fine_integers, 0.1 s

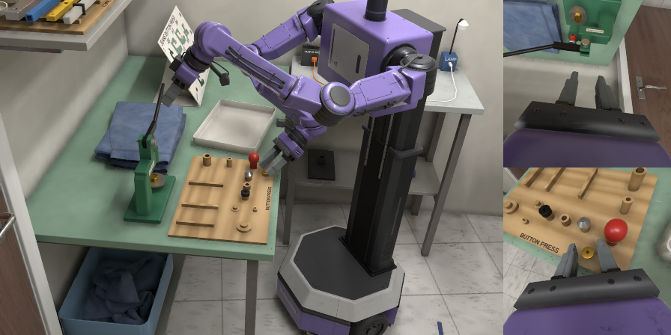R 394 11 36, 78 2 -62, 2 -100 0, 37. L 707 37 367, 48 -31 -82, 57 82 2, 34. Base. Camera 1045 1252 1027, -35 -74 -58, -91 42 3
39369,1092,3612,-28236,-337,-13568,3741,70746,3701,36651,7610,24311,-2144,3416,0,0,0

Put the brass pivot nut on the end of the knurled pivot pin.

39564,1089,2938,-28214,-359,-13545,3741,70730,3698,36664,7612,24305,-2139,3416,-8,0,-1
